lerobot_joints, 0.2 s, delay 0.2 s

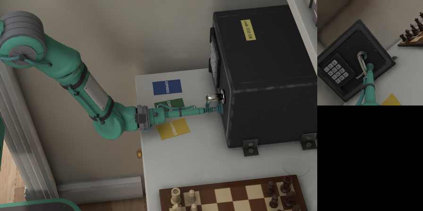R joints 82 19 71 71 32 -83 -128, 122 -729 883, 1 -100 0, -86 -1 -51, 40. Torso joints 532. Camera -789 -516 2021, 64 -3 -77, -10 -99 -5
{"j1.pos": 82.0, "j2.pos": 18.6, "j3.pos": 71.3, "j4.pos": 70.5, "j5.pos": 31.7, "j6.pos": -83.5, "j7.pos": -128.2, "grip.pos": 100, "t1.pos": 531.8}

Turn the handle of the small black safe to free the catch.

{"j1.pos": 76.8, "j2.pos": 15.9, "j3.pos": 69.8, "j4.pos": 72.1, "j5.pos": 37.2, "j6.pos": -81.0, "j7.pos": -132.1, "grip.pos": 100, "t1.pos": 532.2}
